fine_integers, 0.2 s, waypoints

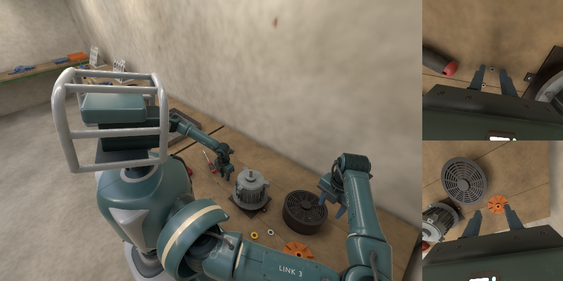R 476 -361 253, 0 1 -100, -16 -99 -1, 50. L 447 144 21, 1 -1 -100, 2 -100 1, 33. Base. Camera -29 -423 869, 46 64 -61, 76 -64 -10
47629,-36141,25261,-31203,2533,-23,4976,44739,14418,2089,31314,266,147,3290,0,0,0

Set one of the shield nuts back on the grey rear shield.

47620,-36144,25266,-31203,2534,-24,4976,44748,14452,1357,31357,143,156,1840,-29,6,0
